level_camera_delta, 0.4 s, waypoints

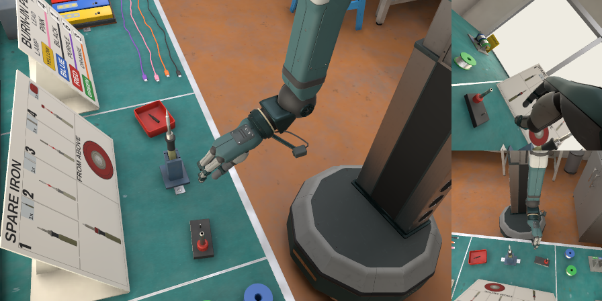R -19 704 526, -49 87 -10, -70 -46 -55, 12, tips 16 28 124, 16 66 125, 7 44 74. Camera 840, 2 76 65, 100 -2 0

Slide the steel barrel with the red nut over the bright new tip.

R512530450540466522500t500500500i500500500m500500500
